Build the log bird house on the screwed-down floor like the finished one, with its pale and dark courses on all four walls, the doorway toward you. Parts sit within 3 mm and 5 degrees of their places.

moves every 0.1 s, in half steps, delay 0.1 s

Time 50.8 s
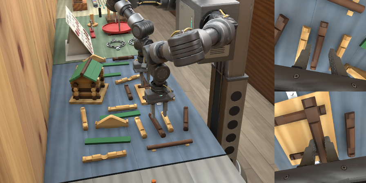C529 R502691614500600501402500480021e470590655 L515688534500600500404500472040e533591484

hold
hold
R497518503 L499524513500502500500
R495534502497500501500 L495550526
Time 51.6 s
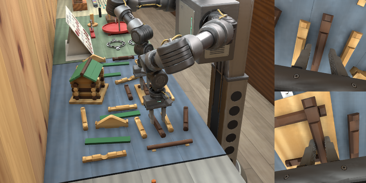C529 R501698614500600499402500480021e469596655 L513699540500600500404500473040e525600488

R502510501 L499522506
hold
hold
hold
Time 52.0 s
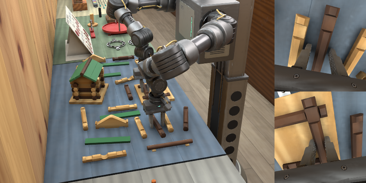C529 R501701614500600499402500480021e469599655 L513705542500600500404500473040e522605490

R500500500500500500519 L500498500500500500460
hold
hold
hold
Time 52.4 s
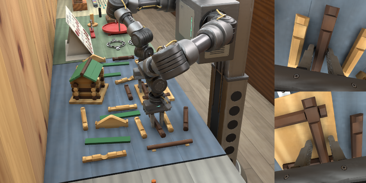C529 R501701614500600500402500480038e469599655 L513705542500600500404500473029e522604490

hold
hold
R500490500 L500490500
R499472502 L499470502e499470502
R488448508 L493452521
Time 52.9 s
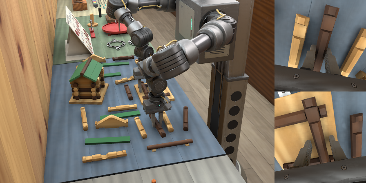C529 R501700614500600500402500480040e469599655 L513704542500600500404500473021e522604490

R471428520 L483444554501502498500
R444422538 L476450590
R418428556 L474462618498504499500
R403438566 L483474632500504500500e399472630
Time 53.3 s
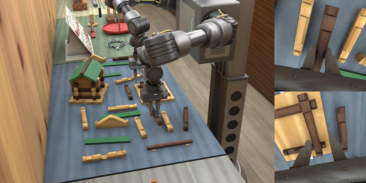C529 R494687619499600499402499480040e468588663 L509694553500600500404500474021e514596498

R398440568 L492482641500506500500
R398440568e500448603 L506490638
R398440567e507452593 L520496638500504500500
R396440568e512456586 L531498636502504501500
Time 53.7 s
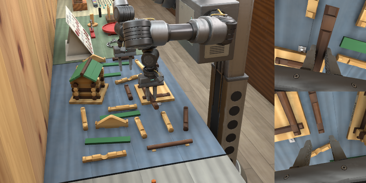C529 R475675632500600499402500480040e466578684 L509691579500600500403500477021e496592525

R398442568e514462576 L539498635502504501500
R395450569 L545498630
R395464569 L550498619501504498500
R392490570 L549500601
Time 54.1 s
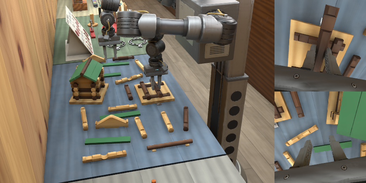C529 R455665646500600499402500480040e469570699 L516691605500600500402500479021e488593557

R393522569 L540500577
R394548567 L527500547
R397560564 L510500522
R397564566e480564500
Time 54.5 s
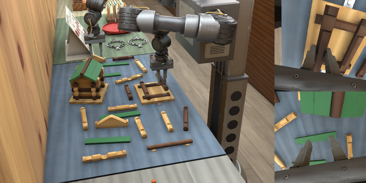C529 R434669659501600499402500480040e468574705 L524691619501600500402501480021e488594577

R399562565e480570491
R402560564e480576480
R404560563e481578463
R418552551
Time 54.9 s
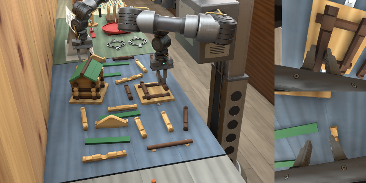C529 R415680672501600499402501480040e464586704 L523691619501600500402501480021e488594578

R437542538
R460526522501498503500
hold
R495502502
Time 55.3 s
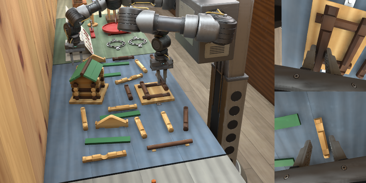C529 R404687679500600499402500480040e462598696 L523691619501600500402501480021e488594578

hold
hold
hold
hold
R502500496
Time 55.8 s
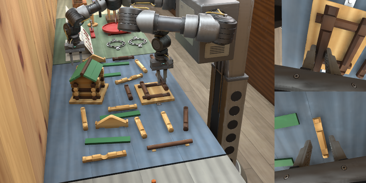C529 R403688679500600499402500480040e462598695 L523691619501600500402501480021e488594578

hold
hold
hold
R498524510 L501518498499502502500
R496550524501500498500 L501536498
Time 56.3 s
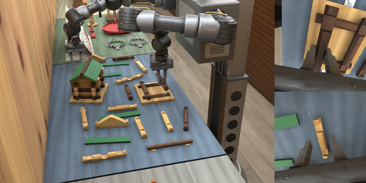C529 R403688679500600500402500480040e462598695 L523691619501600500402501480021e488594578

R494572534 L500544500
R491574535 L497538501
R495562526 L500530500
R498542514 L501522498
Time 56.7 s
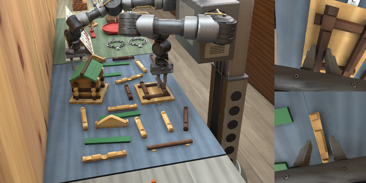C529 R402699684501600500402501480040e462608694 L523698619500600500402500481021e488601579

R500522504
hold
hold
hold
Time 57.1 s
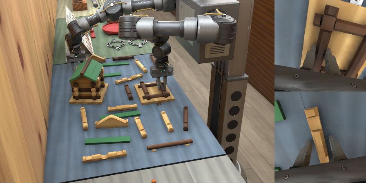C529 R402705686501600500402501480040e462613693 L523701619500600500402500481021e488603579

R500498500500500500460 L500502500500500500519
hold
hold
hold
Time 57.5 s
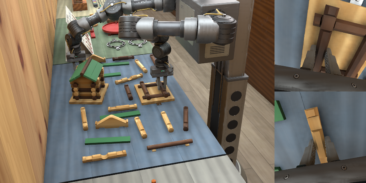C529 R402705686501600500402501480021e462613693 L523701619500600500402500481028e488603579

hold
hold
R500498500 L500496500
R501480498500502500500 L500480500
R506458496500504500500 L499460493
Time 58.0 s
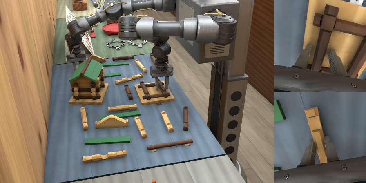C529 R402705686501600500402501480021e462612693 L523701619500600500402500481040e488604579

R525432487500512500500 L491446470
R550416476500520500500 L484446438e499438429
R576408462500530500500 L472462405
R594408452500538500500 L464480379500498500500
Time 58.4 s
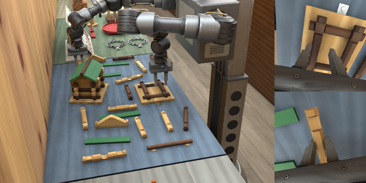C529 R408692683500600500401500489021e462601701 L521691611500600500402500481040e487595572

R602410447501542498500 L461492367
R603410445501544498500e522432545 L460496364500498500500
R605412446499544497500e524420526 L459496366500498500500
R607418447499544497500e524418511 L460494368
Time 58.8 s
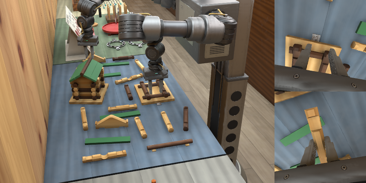C529 R427675673499600500401499516021e466587715 L513689586500600500402500480040e490591542

R614430445499546497500e522428501 L462494369500498500500
R617446443501548498500e517440490 L462496369497498501500
R623480439501552498500e507466479 L460496368497496501500
R624512437500552496500e494494469 L459494370
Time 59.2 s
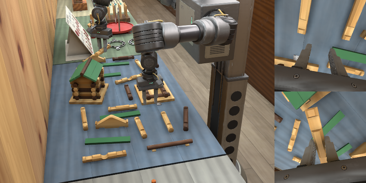C529 R445663664499600500409499542021e470573716 L506689564500600500402500479040e505590511

R624540437500552496500 L460494373500498500500
R622552438499552497500 L462496383
R621560440501550498500 L471498406
R621558440498550499500 L480498432
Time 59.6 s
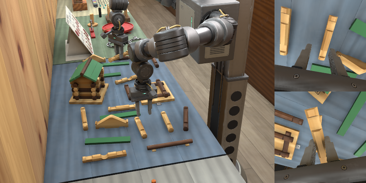C529 R468668652499600500429499570021e468574708 L499688540500600500403500477040e522590492

R618558441498550499500e483540390 L488498464499498502500
R617558443498550499500e492540376 L496498485
R612556445501548498500
R603552450501544498500
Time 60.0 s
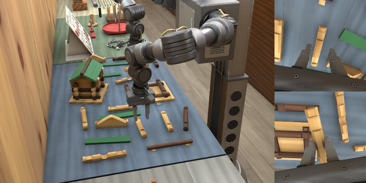C529 R494680639499600500458500591021e465582687 L496687531500600500403500476040e528590487

R584540458500536500500
R561530470498526499500
R533516484498516499500
hold
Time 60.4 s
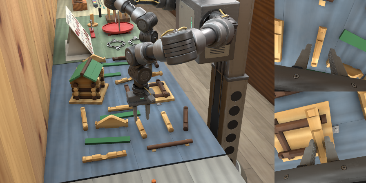C529 R508687631499600500478500597021e467590666 L496687530500600500403500476040e528590487

hold
L499500502
hold
hold
hold
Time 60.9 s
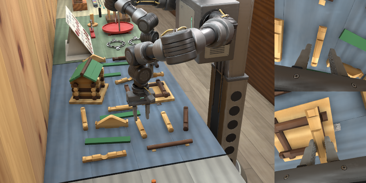C529 R509688631500600500481500598021e467591664 L496687531500600500403500476040e528590487

R499498502
hold
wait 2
R501518503502500501500 L499526513
R501536503501498503500 L496552524e467526520
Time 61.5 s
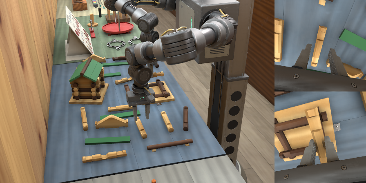C529 R509688631500600500481500598021e467591664 L496687531500600500403500476040e528590487

R501546503 L494574534499500497500
R499540502 L491574535
R500530500 L494562528
R502522501 L498542514
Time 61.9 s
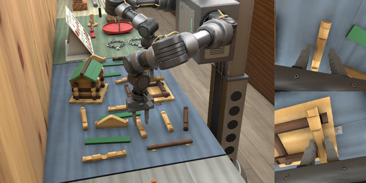C529 R509695631499600500480500598021e467598663 L495699536501600500403501476040e520597492

L500520504
L500508500
hold
hold
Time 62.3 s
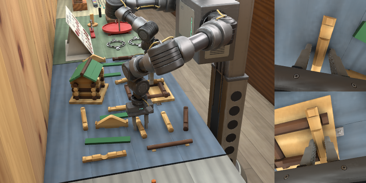C529 R510698631499600500480500598021e466601663 L494705538501600500403500476040e518602494

hold
R498502499500500500519 L502498501500500500460
hold
hold
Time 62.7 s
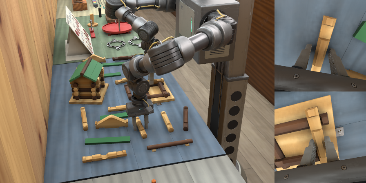C529 R509698631499600500480500598028e467601663 L495705538501600500403500476033e518602494

hold
hold
R502498501 L500500500
R502490501 L500490500
R500474500 L501472503500502500500
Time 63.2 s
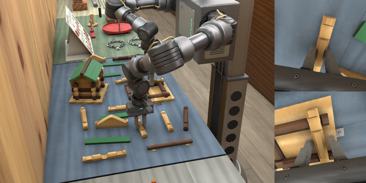C529 R509698631499600500480500598040e466601663 L494705538501600500403500476021e518602494

R489458506500498500500 L505456518500514500500
R472446518500494500500 L514448543500532500500
R448452534500488500500e486444575 L524454574500552500500
R422472548500482500500 L530468596500568500500
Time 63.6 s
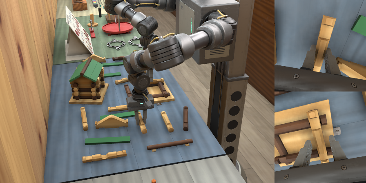C529 R507691632499600500478500598040e466594666 L496698541500600500401500485021e518597495

R405490556501478498500 L533480609500576500500e431480577
R399500560501476498500 L534486611500578500500
R402500557500476500500 L536486612500580500500
R409500556500476500500 L536488610500580500500
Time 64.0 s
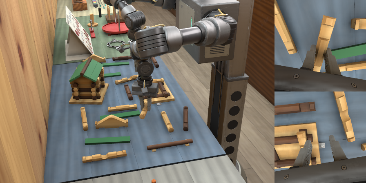C529 R493687641500600500467500595040e463589688 L501693558500600500404500526021e505593509

R422498547500480500500 L536486610500580500500
R440500537500484500500 L537486608501578498500e448490623
R460500522 L537486608501578498500e456488629
L533488602502574501500e467490623
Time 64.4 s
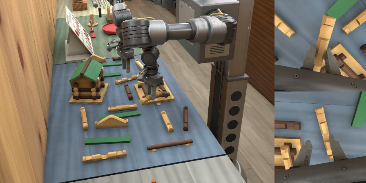C529 R475687652500600500453500588040e464590704 L509691582500600499436500577021e493592532

R495498502 L529490587502564501500
L523492567500548500500
L514494541500530500500
R501500498 L506496520500516500500
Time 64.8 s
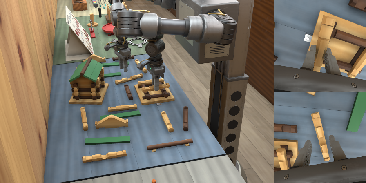C529 R473687653500600500452500588040e464590706 L515689599499600500474500597021e488591553

hold
hold
hold
R503526499500498500500 L498518499500498500500
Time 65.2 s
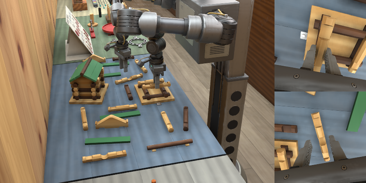C529 R473687653500600500452500588040e464590706 L516688602500600500481500598021e488590557

R503552499 L498536499
R503574499e492554483 L499544497500498500500
R500574500 L498538499
R502562501 L500530500
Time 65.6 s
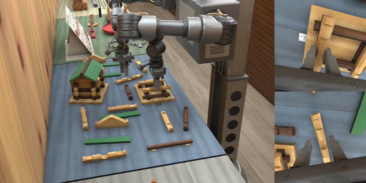C529 R473695653500600500451500587040e463596704 L515693602500600500480500598021e487596556

R504544502 L500522500
R502520501
R500508500 L500504500
hold
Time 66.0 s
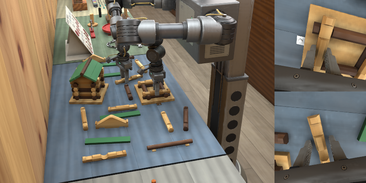C529 R474705653500600500451500587040e462603703 L515698602500600500480500598021e487600556

hold
hold
R500498500500500500460 L500502500500500500519
hold
hold
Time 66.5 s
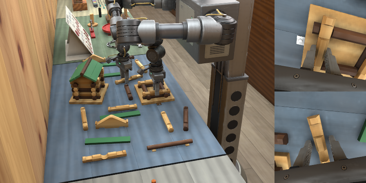C529 R473705653500600500451500587040e462603703 L515698602500600500480500598021e487600556

hold
hold
hold
R502490501 L500488500
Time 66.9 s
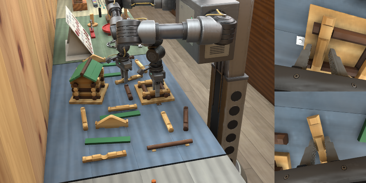C529 R473705653500600500451500587021e462603703 L515698602500600500480500598040e487601556

R502474501 L501468498
R503446497500498500500 L484452493500508500500
R510420493500494500500 L456446481500524500500
R528420477502480501500 L421456467500540500500e517450427
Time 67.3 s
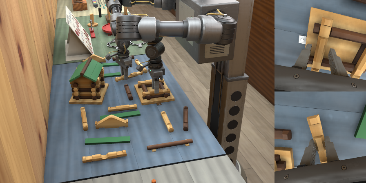C529 R474698653500600500450500587021e463600704 L513692601500600500483500599040e487596555

R559444452502458501500 L393476455500554500500e520466419
R586470429503440499500 L373492446500564500500
R598484421501432498500e503482379 L368500443500568500500
R601490420501432498500e512486370 L369500444500568500500
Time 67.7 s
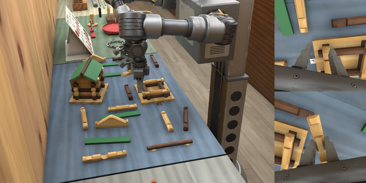C529 R486688643499600501427499569021e463590694 L492687592500600500520500598040e491589541

R602494423498430499500 L369500446500568500500
R602494423498430499500 L368500448500568500500
R600492422498430499500 L368498448501566503500
R598492423501432498500 L369500446501566503500e492492527
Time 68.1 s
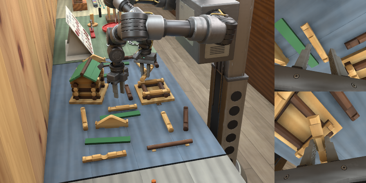C529 R505687628499600500404499529021e466589668 L467687582501600500560500580040e493588535

R593494428501436498500 L369502446499568502500
R578494438500446500500 L371500450499566502500
R562496453500458500500 L378500455499564502500e479540563
R540496469500472500500 L393500461499556502500e480554561
